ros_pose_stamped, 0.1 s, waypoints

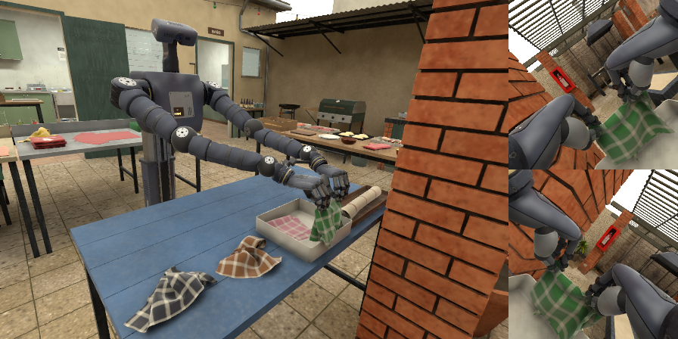R 833 -1 160, 55 11 -83, 82 16 56, 0, tips 16 41 124, 22 53 126, 5 51 125, -12 46 119, -28 49 109. L 845 96 159, 50 -22 -84, -77 33 -55, 0, tips 17 -38 124, 22 -52 126, 7 -47 124, -13 -46 121, -27 -49 109. Base. Camera 1105 -740 529, -57 75 -32, 79 62 4
right_pose: {position: {x: 0.8330, y: -0.0008, z: 0.1595}, orientation: {x: 0.608, y: 0.738, z: 0.225, w: 0.184}}
right_gripper: {position: 0.0000}
right_thumb: {thumb_x: 0.0161, thumb_y: 0.0415, thumb_z: 0.1244}
right_index: {index_x: 0.0218, index_y: 0.0525, index_z: 0.1262}
right_middle: {middle_x: 0.0050, middle_y: 0.0511, middle_z: 0.1247}
right_ring: {ring_x: -0.0118, ring_y: 0.0464, ring_z: 0.1192}
right_little: {little_x: -0.0276, little_y: 0.0489, little_z: 0.1093}
left_pose: {position: {x: 0.8449, y: 0.0964, z: 0.1588}, orientation: {x: -0.525, y: 0.802, z: -0.240, w: 0.154}}
left_gripper: {position: 0.0000}
left_thumb: {thumb_x: 0.0171, thumb_y: -0.0378, thumb_z: 0.1240}
left_index: {index_x: 0.0220, index_y: -0.0517, index_z: 0.1261}
left_middle: {middle_x: 0.0070, middle_y: -0.0472, middle_z: 0.1240}
left_ring: {ring_x: -0.0129, ring_y: -0.0465, ring_z: 0.1213}
left_little: {little_x: -0.0275, little_y: -0.0489, little_z: 0.1094}
base: {forward: 0.0000, left: 0.0000, turn_left: 0.000}

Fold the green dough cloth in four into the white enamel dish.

right_pose: {position: {x: 0.8140, y: 0.0013, z: 0.1377}, orientation: {x: 0.618, y: 0.740, z: 0.212, w: 0.160}}
right_thumb: {thumb_x: 0.0206, thumb_y: 0.0804, thumb_z: 0.1014}
right_index: {index_x: 0.0185, index_y: 0.0280, index_z: 0.1138}
right_middle: {middle_x: 0.0049, middle_y: 0.0414, middle_z: 0.1194}
right_ring: {ring_x: -0.0115, ring_y: 0.0479, ring_z: 0.1191}
right_little: {little_x: -0.0277, little_y: 0.0496, little_z: 0.1093}
left_pose: {position: {x: 0.8263, y: 0.0999, z: 0.1366}, orientation: {x: -0.523, y: 0.802, z: -0.240, w: 0.158}}
left_thumb: {thumb_x: 0.0205, thumb_y: -0.0757, thumb_z: 0.1029}
left_index: {index_x: 0.0181, index_y: -0.0257, index_z: 0.1127}
left_middle: {middle_x: 0.0048, middle_y: -0.0397, middle_z: 0.1190}
left_ring: {ring_x: -0.0129, ring_y: -0.0464, ring_z: 0.1213}
left_little: {little_x: -0.0275, little_y: -0.0491, little_z: 0.1094}
base: {forward: 0.0002, left: 0.0000, turn_left: 0.000}
